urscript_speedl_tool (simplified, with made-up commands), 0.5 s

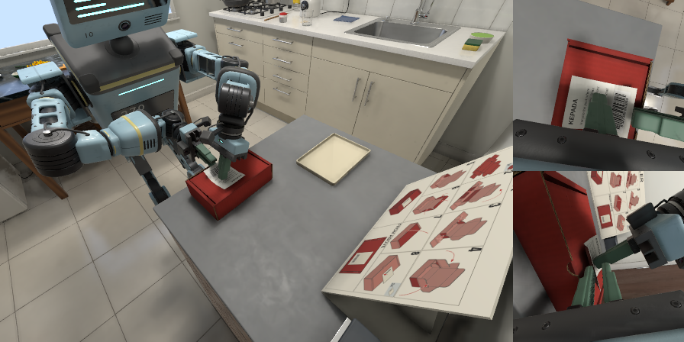R -155 444 502, 68 21 -70, 15 -98 -15, 13. L -120 453 456, -26 93 -25, -69 0 72, 0. Base. Camera 532, -4 70 72, 100 5 0

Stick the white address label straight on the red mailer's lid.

right: speedl(in_tool([0.001, 0.020, -0.067, 0.00, 0.00, 0.00]), a=5)
right: rq_move(225)
left: speedl(in_tool([0.013, 0.013, -0.033, 0.00, -0.01, 0.00]), a=5)
left: rq_move(254)
set_base([0.000, 0.000, 0.000])
